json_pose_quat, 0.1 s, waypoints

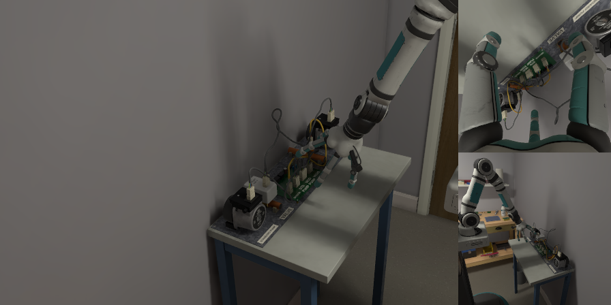R 521 62 171, 50 -8 -86, 85 -13 50, 158, tips 0 -90 147, 86 -28 147, 53 73 147, -53 72 147, -86 -28 147. Base. Camera -16 1241 1010, 52 -68 -52, -82 -56 -9
{"arm": {"position": [0.521, 0.062, 0.171], "rotation": [0.199, 0.734, 0.628, 0.167], "gripper": 0.158, "thumb": [0.000, -0.090, 0.147], "index": [0.086, -0.028, 0.147], "middle": [0.053, 0.073, 0.147], "ring": [-0.053, 0.072, 0.147], "little": [-0.086, -0.028, 0.147]}, "base": [0.000, 0.000, 0.000]}

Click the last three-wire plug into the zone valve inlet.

{"done": true}
